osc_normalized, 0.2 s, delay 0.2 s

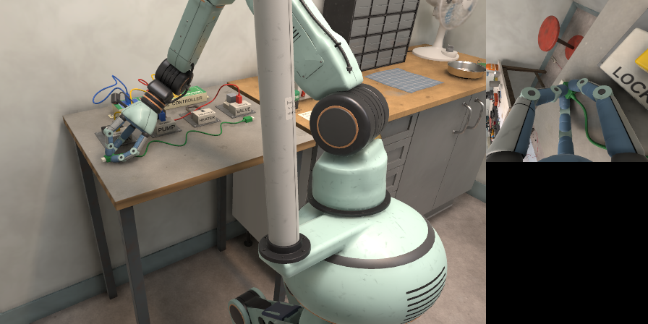R 390 348 822, -6 75 -66, 4 -65 -75, 8, tips 0 -7 143, 13 3 146, -15 4 146. Base. Camera -489 557 1317, 70 -49 -52, -56 -83 3

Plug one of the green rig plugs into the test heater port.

[0.000, 0.000, -0.007, 0.000, 0.000, 0.000, 1.00, 0.000, 0.000, 0.000, -0.008, 0.000, -0.001, 0.000, 0.000, 0.000, 0.000, 0.000, 0.000]
